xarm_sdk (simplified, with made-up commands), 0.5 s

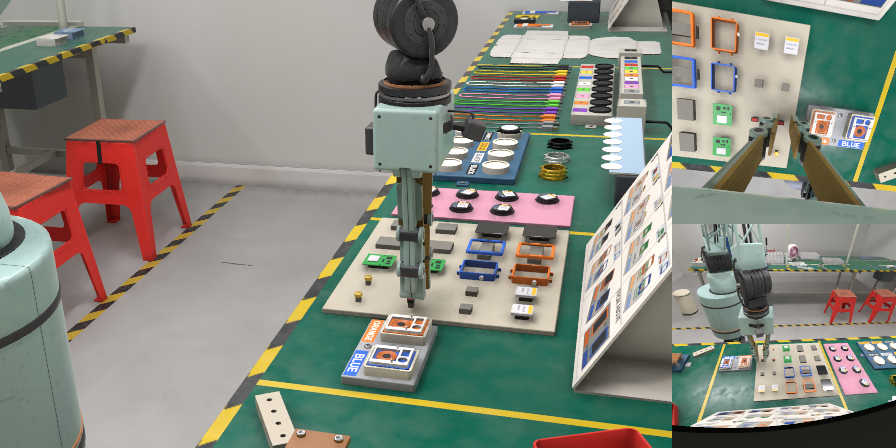R 286 -525 856, -2 0 -100, -100 0 2, 23. Camera -788 -753 1371, 89 28 -37, 28 -96 -4
arm.set_servo_cartesian([285.5, -524.9, 856.2, 179.1, 0.0, -89.9])
arm.set_gripper_position(109)

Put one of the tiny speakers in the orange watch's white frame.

arm.set_servo_cartesian([292.2, -525.6, 853.2, 180.0, -0.1, -89.8])
